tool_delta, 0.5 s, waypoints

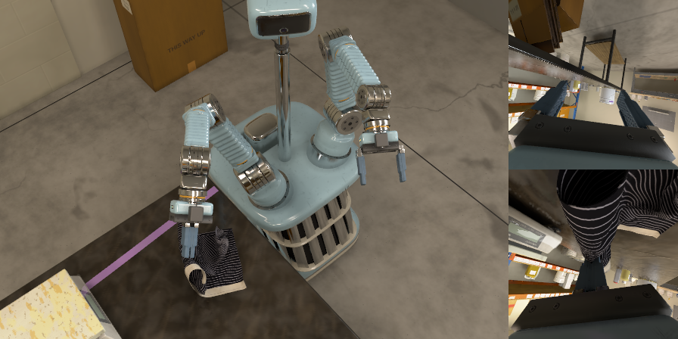R -231 1230 672, -11 58 -81, 89 42 18, 2. L 267 1254 887, 5 47 -88, 100 0 6, 93. Camera 2250, -5 80 60, 100 6 0

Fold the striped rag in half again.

R490555488524498467501 L500500500
